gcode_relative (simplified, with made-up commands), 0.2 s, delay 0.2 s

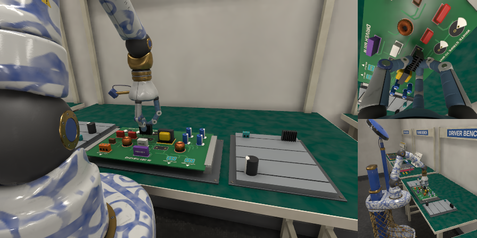R 404 173 78, 0 0 -100, 93 37 0, 10, tips 0 -19 146, 6 9 142, -5 9 142. Base. Camera 10 -267 299, 75 58 -33, 60 -80 -4

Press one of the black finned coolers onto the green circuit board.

G91 G1 X-0.3 Y0.3 Z0.1 A0.0 B0.0 C0.0 S29.8
